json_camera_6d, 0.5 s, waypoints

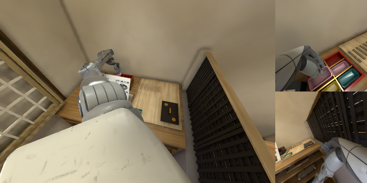R 152 568 352, -37 -23 90, 85 -47 23, 104, tips 9 -10 133, 25 112 135, 6 113 135, -11 113 131. L -200 -206 992, 28 84 46, -36 53 -76, 0, tips 17 -42 135, 25 -57 134, 7 -56 133, -11 -44 71. Base. Head 64 48. Camera 764, 0 -66 -75
{"right": {"position": [0.152, 0.568, 0.352], "rotation": [-0.371, -0.852, -0.369, 0.853, -0.470, 0.227], "gripper": 0.104, "thumb": [0.009, -0.010, 0.133], "index": [0.025, 0.112, 0.135], "middle": [0.006, 0.113, 0.135], "ring": [-0.011, 0.113, 0.131]}, "left": {"position": [-0.200, -0.206, 0.992], "rotation": [0.890, -0.051, -0.453, -0.359, 0.535, -0.765], "gripper": 0.000, "thumb": [0.017, -0.042, 0.135], "index": [0.025, -0.057, 0.134], "middle": [0.007, -0.056, 0.133], "ring": [-0.011, -0.044, 0.071]}, "base": [0.000, 0.000, 0.000], "head": [1.122, 0.844]}

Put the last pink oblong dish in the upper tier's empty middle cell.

{"right": {"position": [0.151, 0.568, 0.352], "rotation": [-0.370, -0.853, -0.369, 0.853, -0.469, 0.228], "gripper": 0.104, "thumb": [0.009, -0.010, 0.133], "index": [0.025, 0.112, 0.135], "middle": [0.007, 0.113, 0.135], "ring": [-0.011, 0.113, 0.131]}, "left": {"position": [-0.202, -0.199, 1.000], "rotation": [0.882, -0.090, -0.463, -0.352, 0.527, -0.774], "gripper": 0.000, "thumb": [0.020, -0.054, 0.131], "index": [0.024, -0.051, 0.131], "middle": [0.006, -0.050, 0.130], "ring": [-0.011, -0.044, 0.071]}, "base": [0.000, 0.000, 0.000], "head": [1.121, 0.844]}
